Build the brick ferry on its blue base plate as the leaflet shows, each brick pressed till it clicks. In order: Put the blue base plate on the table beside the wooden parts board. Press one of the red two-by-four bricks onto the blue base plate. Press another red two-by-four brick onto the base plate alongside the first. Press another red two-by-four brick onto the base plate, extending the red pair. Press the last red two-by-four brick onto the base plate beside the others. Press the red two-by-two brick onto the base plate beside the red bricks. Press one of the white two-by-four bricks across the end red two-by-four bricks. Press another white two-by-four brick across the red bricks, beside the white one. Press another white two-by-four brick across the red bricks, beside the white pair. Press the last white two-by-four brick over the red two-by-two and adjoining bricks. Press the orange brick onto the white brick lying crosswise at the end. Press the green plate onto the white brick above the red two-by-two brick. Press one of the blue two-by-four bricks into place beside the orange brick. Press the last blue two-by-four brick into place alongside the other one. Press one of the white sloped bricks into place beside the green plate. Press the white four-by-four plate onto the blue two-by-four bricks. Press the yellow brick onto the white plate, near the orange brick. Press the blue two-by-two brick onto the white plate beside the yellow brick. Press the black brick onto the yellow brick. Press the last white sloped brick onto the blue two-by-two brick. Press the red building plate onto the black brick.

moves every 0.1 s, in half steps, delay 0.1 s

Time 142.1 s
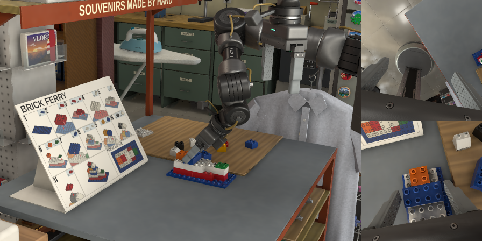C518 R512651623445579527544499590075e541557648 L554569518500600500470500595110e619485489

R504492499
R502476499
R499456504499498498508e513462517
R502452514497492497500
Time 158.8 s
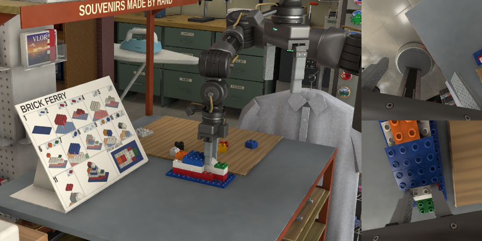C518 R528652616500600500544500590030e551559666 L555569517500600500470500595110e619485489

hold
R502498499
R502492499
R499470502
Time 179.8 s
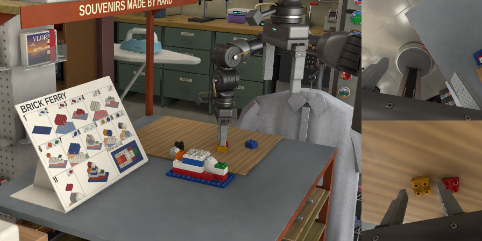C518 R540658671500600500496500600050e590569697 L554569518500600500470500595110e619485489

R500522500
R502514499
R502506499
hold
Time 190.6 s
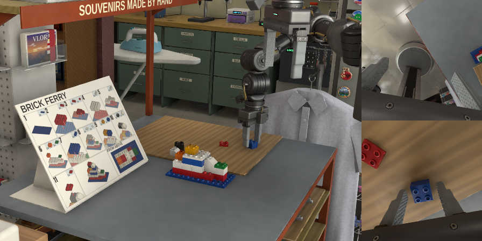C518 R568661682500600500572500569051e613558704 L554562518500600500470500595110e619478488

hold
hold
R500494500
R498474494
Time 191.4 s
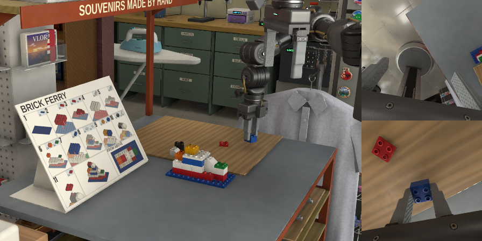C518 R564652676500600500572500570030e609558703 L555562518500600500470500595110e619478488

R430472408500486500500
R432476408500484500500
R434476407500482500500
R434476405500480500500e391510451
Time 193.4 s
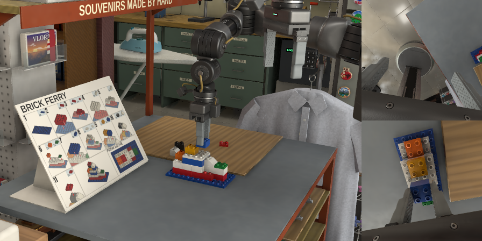C518 R521640618500600500543500590030e551550666 L554562517500600500470500595110e619478489

R497522503
R498516501
R500514500
R499512498
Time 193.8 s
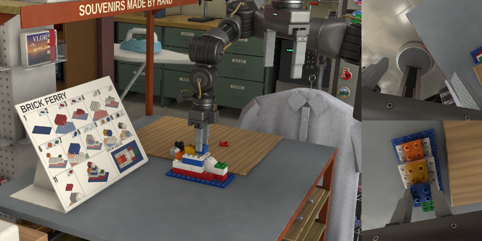C518 R520644619500600500543500590030e550552666 L554562518500600500470500595110e619478489

R500514500
R500514500
R500520500
hold
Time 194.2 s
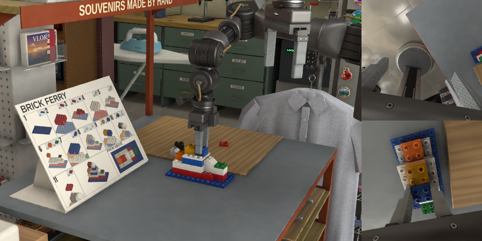C518 R520646619500600500544500590030e550553665 L555562517500600500470500595110e619478489

hold
hold
R500508500
R502500499500500500513
R502498499
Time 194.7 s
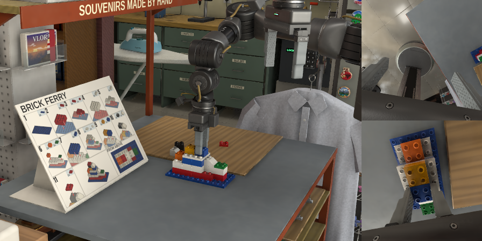C518 R520646619500600500544500590030e550553666 L554562517500600500470500595110e619478489

hold
hold
R500494500
R499474502
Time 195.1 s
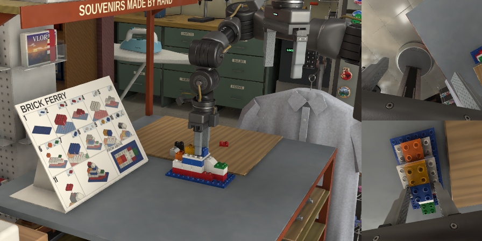C518 R521645619500600500543500590043e550553666 L554562517500600500470500595110e619478489

R496454507
R493452525500496500500
R489466545500492500500e522476523
R480492571500486500500e529484533
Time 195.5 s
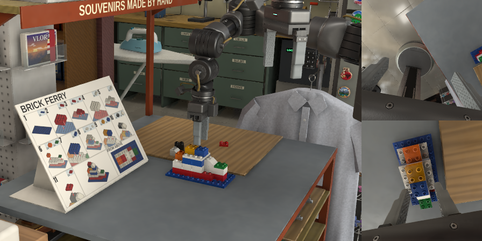C518 R519637625500600500540500592043e553548669 L554562517500600500470500595110e619478489

R472512588500480500500
R469526599500474500500
R469532604500470500500
R469534604500468500500
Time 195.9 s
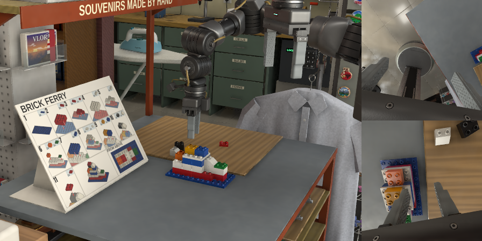C518 R513641643500600499525500597043e559550676 L554562518500600500470500595110e619478489

R471534603502468501500
R470534601501468502500
R471536597500472500500
R473538583501480502500
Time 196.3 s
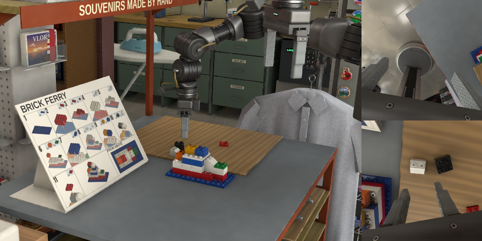C518 R507648664500600499503501600043e561554678 L554562517500600500470500595110e619478489

R479536563502486501500
R490524535e494520500
hold
hold
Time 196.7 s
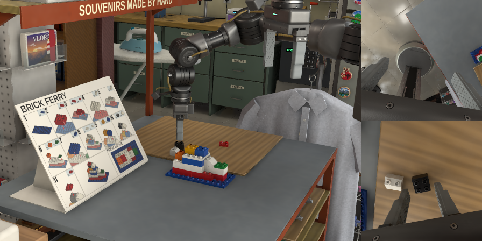C518 R504653672500600500497500600043e560558677 L554562518500600500470500595110e619478489

hold
hold
R499514498
R499530498
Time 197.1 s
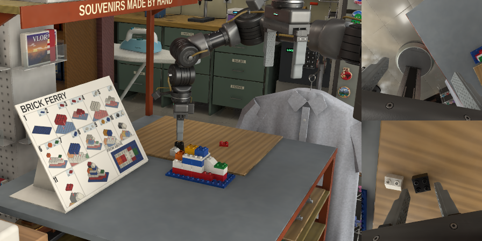C518 R504654672500600500497500600043e560558677 L554562518500600500470500595110e619478489

R501534498
R500530500
R500522500
R500514500
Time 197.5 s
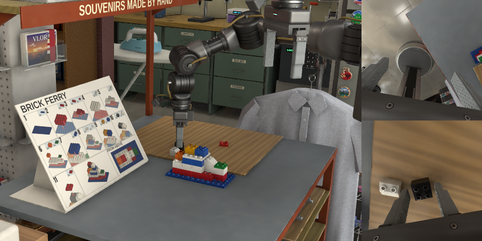C518 R504660672500600500497500600043e558561676 L554562518500600500470500595110e619478489

hold
hold
hold
R500500500498500501475
hold
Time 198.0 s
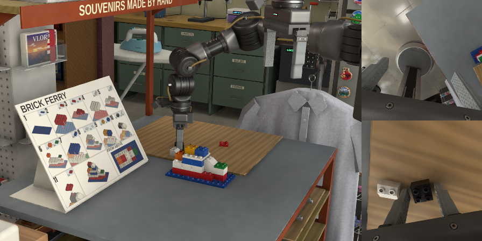C518 R504661672500600500497500600043e558562676 L554562518500600500470500595110e619478489

R502500499500500500500
hold
hold
hold
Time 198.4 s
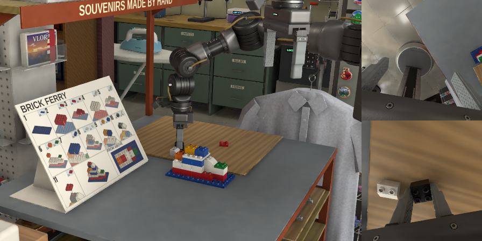C518 R504661672500600500497500600030e558562676 L554562518500600500470500595110e619478489

R499484498
R501460496
R502442487500502500500
R506436471500506500500
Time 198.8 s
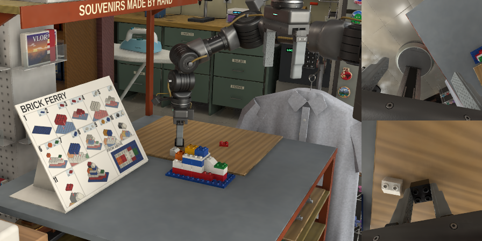C518 R504655671500600500498500600030e560559677 L554562518500600500470500595110e619478489

R510442451500512500500
R513452433499518498500
R515460418499524498500
R517466405499528498500
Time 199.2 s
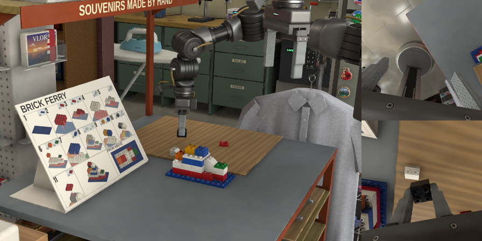C518 R507644658500600500510500600030e561555678 L554562518500600500470500595110e619478489

R520468400500532500500e484482482
R519470398500534500500e477472473
R519470398499532498500e470470463
R519472396499528498500e466472456
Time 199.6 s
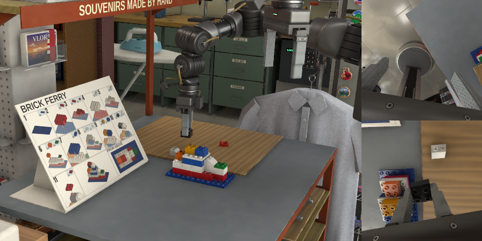C518 R511638638500600500532500595030e556550673 L554562518500600500470500595110e619478489

R518482407500522500500e471470459
R514498429500516500500e474480462
R509506455e482492474
R504506480498504499500
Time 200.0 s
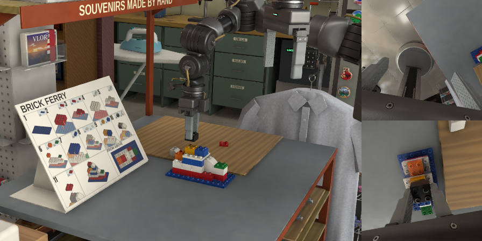C518 R513636623500600501543499590030e551546665 L554562517500600500470500595110e619478489

hold
hold
hold
R498504501
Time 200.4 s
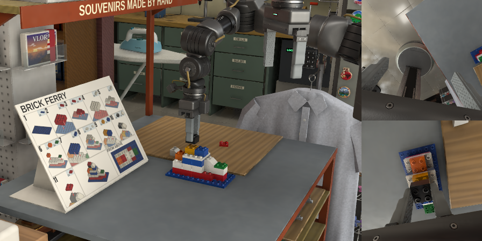C518 R513637622500600500543500590030e551546665 L554562518500600500470500595110e619478489

R498510501
R499512502
R499512502
R500514500
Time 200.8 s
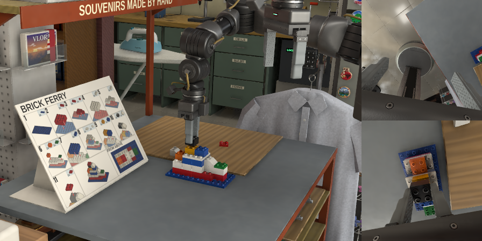C518 R513639623500600500543500590030e550547665 L554562518500600500470500595110e619478489

R502516499
R502514499
R500518500
R500520500
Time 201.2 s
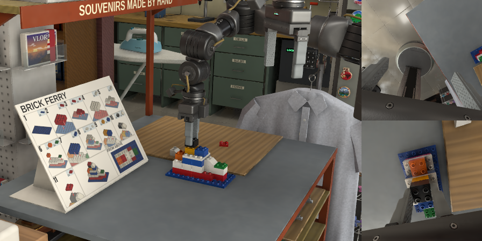C518 R513640622500600500543500590030e550548665 L555562517500600500470500595110e619477489

R500520500500500500500
hold
hold
R500510500
R502500499
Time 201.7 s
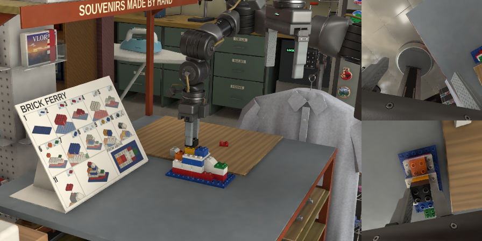C518 R513640622500600500543500590030e550548665 L555562517500600500470500595110e619478489

R500494500
R500490500
R502490499
hold
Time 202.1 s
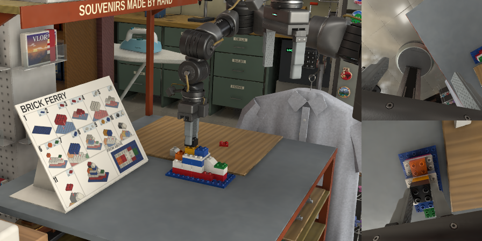C518 R513639622500600500543500590030e550548665 L554562518500600500470500595110e619478489

hold
hold
hold
hold
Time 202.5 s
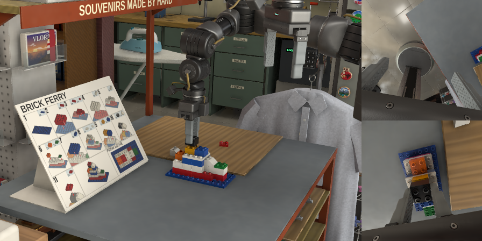C518 R513639622500600500543500590030e550547665 L554562518500600500470500595110e619478489

hold
hold
R502500499
hold
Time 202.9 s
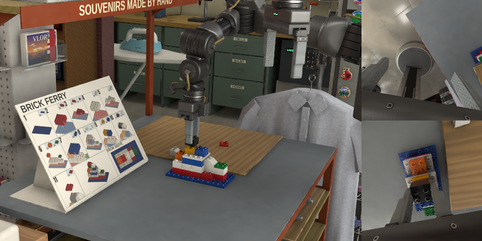C518 R513639622500600500543500590030e550547665 L554562518500600500470500595110e619478489

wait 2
R500502500
R500506500
R502510499
R502514499
